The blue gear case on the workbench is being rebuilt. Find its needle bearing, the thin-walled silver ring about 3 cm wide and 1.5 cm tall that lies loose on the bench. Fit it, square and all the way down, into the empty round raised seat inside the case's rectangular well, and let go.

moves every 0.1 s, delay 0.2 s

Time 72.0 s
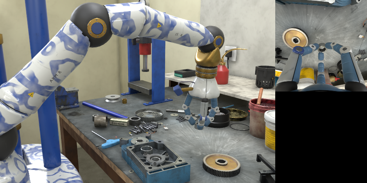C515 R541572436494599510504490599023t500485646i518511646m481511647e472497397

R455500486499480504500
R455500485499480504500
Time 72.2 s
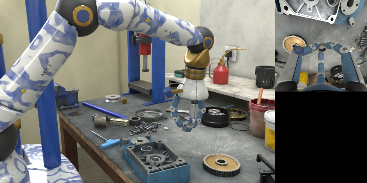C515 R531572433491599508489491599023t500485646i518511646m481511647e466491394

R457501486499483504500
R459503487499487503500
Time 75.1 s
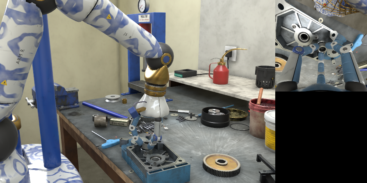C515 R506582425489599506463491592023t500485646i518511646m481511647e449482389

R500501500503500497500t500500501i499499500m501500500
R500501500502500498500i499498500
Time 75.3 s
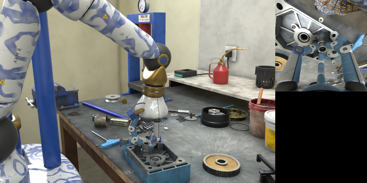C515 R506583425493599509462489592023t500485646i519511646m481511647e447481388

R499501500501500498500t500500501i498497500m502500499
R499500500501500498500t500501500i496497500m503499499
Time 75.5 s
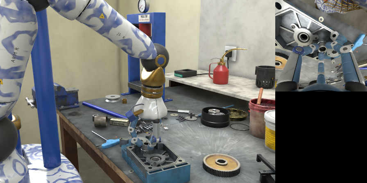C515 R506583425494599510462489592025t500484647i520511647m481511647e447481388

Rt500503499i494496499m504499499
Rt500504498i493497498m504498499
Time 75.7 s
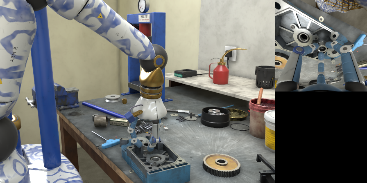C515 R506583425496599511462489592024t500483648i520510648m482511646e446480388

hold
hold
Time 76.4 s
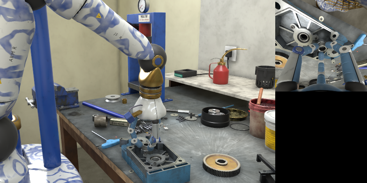C515 R506583425496599511462488592025t500483648i520510648m481511647e446480388

Rt500497500i503502500m497502500
Rt500491500i505504500m493504500
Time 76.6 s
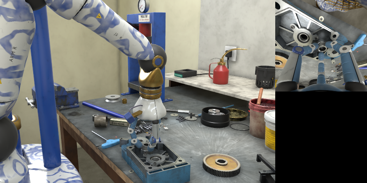C515 R506583425496599511462488592027t500482647i521511648m481512647e446480388

Ri502502499m495503500
Rt500494499m497501500
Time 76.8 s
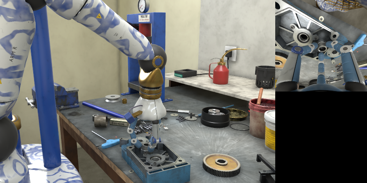C515 R506583425496599511462488592035t500477647i524513648m477513646e446480388

Ri499500499
hold
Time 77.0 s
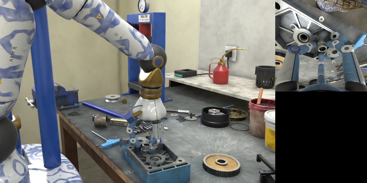C515 R506583425496599511462488592038t500473647i524513647m476514646e446480388

R500500499
R500497499
R500493500498500499500t500501500
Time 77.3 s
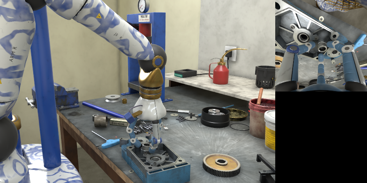C515 R506583425496599511462488592038t500473646i523513647m476514646e446480388

R499490503495500498500m501500500
R499490505492500497500
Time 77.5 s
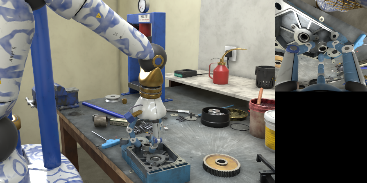C515 R506581425497600509462491592038t500473646i523513647m476514647e445480388

R499493505492500497500
hold
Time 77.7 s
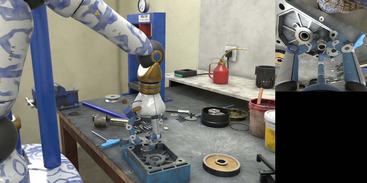C515 R506580426498600504462496592038t500474646i523513647m476514646e444480389

hold
hold
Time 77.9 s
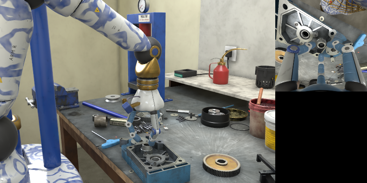C515 R506579426500600500462500592037t500474646i523513647m477514646e443480390

Rt500505500i495498500m504498500
R500500500
Ri495498500m504498500
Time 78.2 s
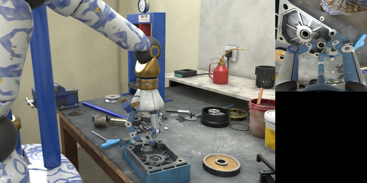C515 R506579426500600500462500592036t500475646i523513647m477513646e443480390

Rt500505500i495497500m504497500
Ri496497500m504497500
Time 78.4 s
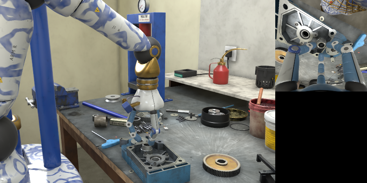C515 R506579426500600500462500592029t500478646i519511647m480512646e443480390

Rt500505500i496497500m504497500
Rt500505500i495497500m504498500
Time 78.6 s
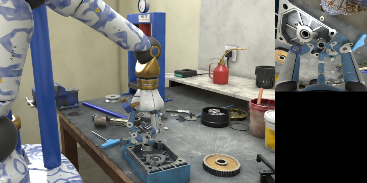C515 R506579426500600500462500592025t500480646i517510647m481511647e443480390

Rt500505500i495497500m504498500
Rt500505500i495497500m504498500
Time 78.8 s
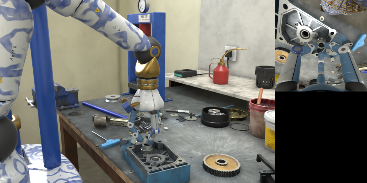C515 R506579426500600500462500592018t500484646i514508647m484509647e443480390

Rt500505500i495497500m504498500
Rt500505500i495497500m505497500
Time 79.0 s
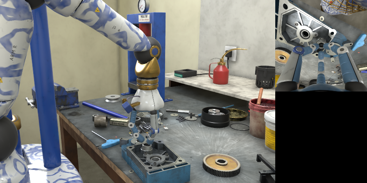C515 R506579426500600500462500592012t500487646i511506647m486508647e443480390

Rt500505500i495497500m505497500
Rt500505500i495497499m505497500
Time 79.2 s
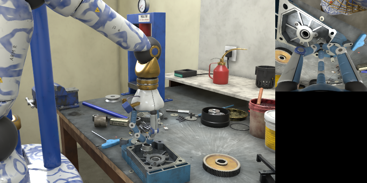C515 R506579426500600500462500592006t500490647i509505647m489507647e443480390

Rt500505500m505497500
R500500500m505497500
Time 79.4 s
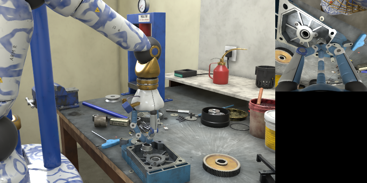C515 R506579426500600500462500592002t500492647i507504647m491505647e443480390

Rt500504498i494496497m505497497
R500501500t500505497i492495496m506496496
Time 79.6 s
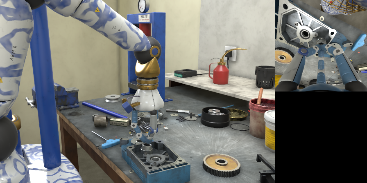C515 R506579426500600500462500592000t500493648i507504648m493504648e443480390

Ri493495496
Rt500506497i493495496
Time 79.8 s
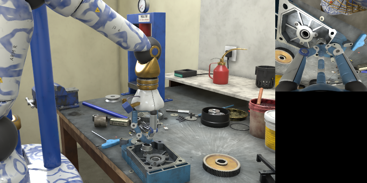C515 R506579426500600500462500592000t500493647i506504648m493504647e444480390

R500500500
hold
R500501500
R500502500t500505498i493496497m506497497
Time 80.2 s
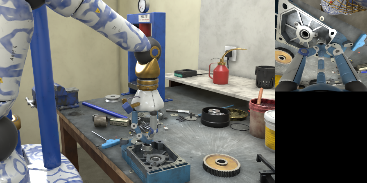C515 R506579426500600500462500592000t500493647i506504648m493504647e444480390

R500503500
R500503500
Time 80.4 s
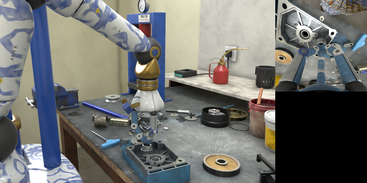C515 R506580426500600500462500592000t500493647i506504648m493504647e444480390

R499504500i494496496
R499504500
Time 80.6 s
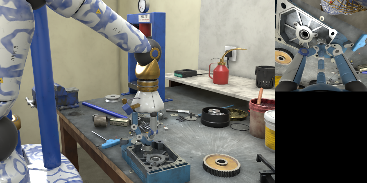C515 R506581426500600500462500592000t500493647i506504648m493504647e444480390

R500503500t500504497
R500504499t500510494i486492491m513492492
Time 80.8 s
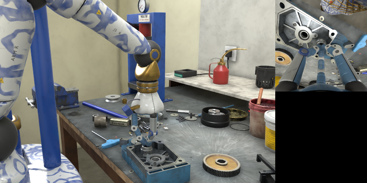C515 R506582427500600500462500592000t500494647i506504648m493504647e445480390

R500506499t500524483i470482473m529483475
R500508499t500535471i459476453m540477455
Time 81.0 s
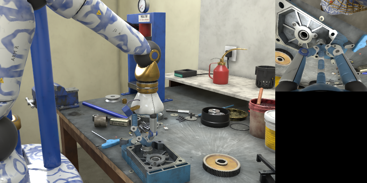C515 R506582427500600500462499592000t500494647i506504648m493504647e445480390

R500509500t500536469i459475450m541477452
R500509500i459475451m540477453
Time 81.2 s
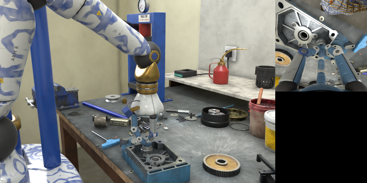C515 R506582426500600501462499592000t500495646i504504646m495503646e445480390

R500509500t500535470
Rm540477454
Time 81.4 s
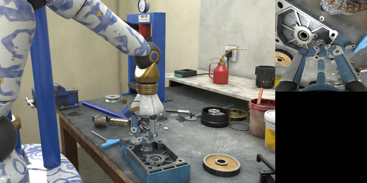C515 R506582426500600501462499592000t500496645i504504646m495503645e445480390

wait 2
R500504500t500529476i464478460m535480462
R500499500t500503494i488491487m512493488
R500495500t500470502i522511501m477513502
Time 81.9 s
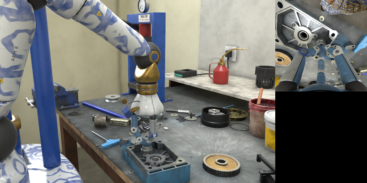C515 R506582426500600500462499592000t500495645i504504646m495503646e445480390

R500490499t500457502i539522501m460523501
R500486499i539523503
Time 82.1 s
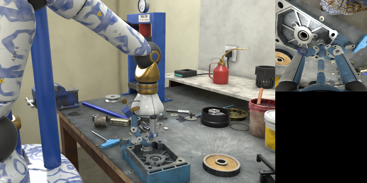C515 R506581426500600500462500592013t500482646i510505645m488506645e445480390

R500482500500500499500t500475499
R498478499502500494500i512507499
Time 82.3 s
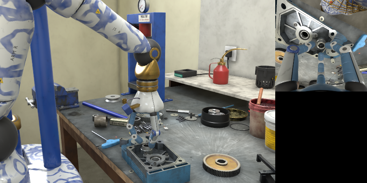C515 R506578426500600500462500592074t500455647i538522648m460522647e443480390

R495475498505500489500
R491473496507500486500m499501500
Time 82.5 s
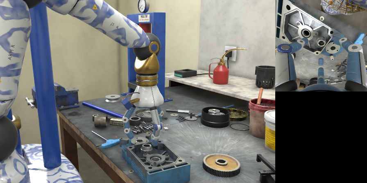C515 R506573426506600503462500592087t500448646i544525647m455525647e439478389

R488474494507500485500
R484476492507500485500
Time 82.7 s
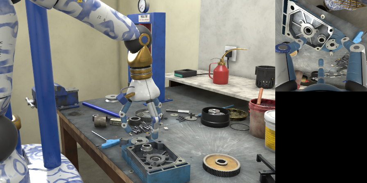C515 R504568426514599507462499592089t500448646i545526647m454526646e428476388

R481479491508500485500e440502492
R480483491507500485500
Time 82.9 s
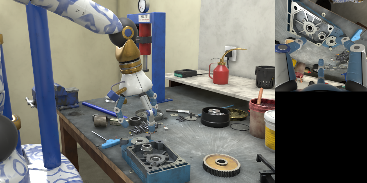C515 R501563424526596512462499592089t500447646i545526647m454526647e414476387

R480486490506500486500
R484489492505500490500
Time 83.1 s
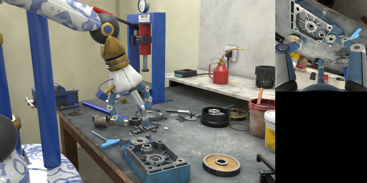C515 R496558422540590518461498592089t500447646i545526647m454526647e401477385

R489493495504500494500
R495497497502500497500
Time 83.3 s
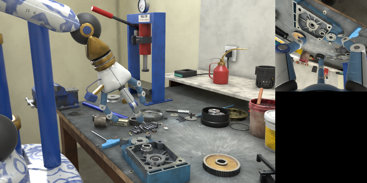C515 R494556421545587521461498592089t500447646i545526647m454526647e392479383

hold
hold
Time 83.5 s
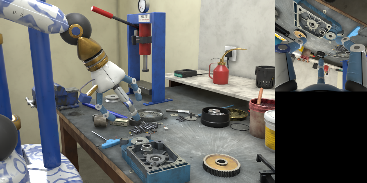C515 R492555420547585523461497592089t500447646i545526647m454526647e388481382

hold
hold
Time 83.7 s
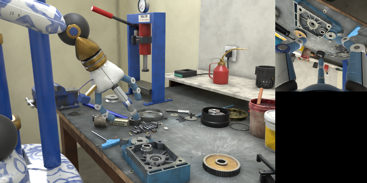C515 R492555420547585523461497592089t500447646i545526647m454526647e388481382

hold
hold
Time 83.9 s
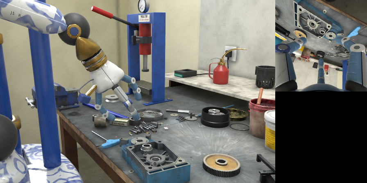C515 R492555420547585523461497592089t500447646i545526647m454526647e388481382

hold
hold
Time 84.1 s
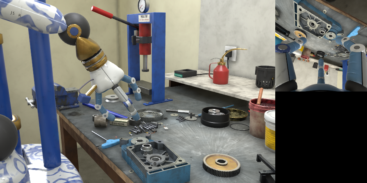C515 R492555420547585523461497592089t500447646i545526647m454526647e388481382

hold
hold
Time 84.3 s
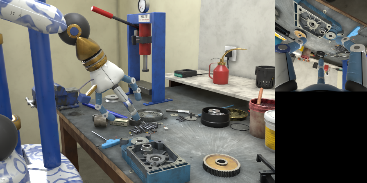C515 R492555420547585523461497592089t500447646i545526647m454526647e388481382

hold
hold
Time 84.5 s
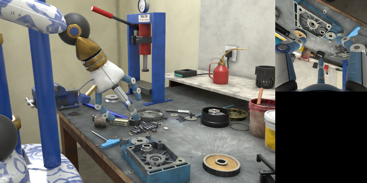C515 R492555420547585523461497592089t500447646i545526647m454526647e388481382

done
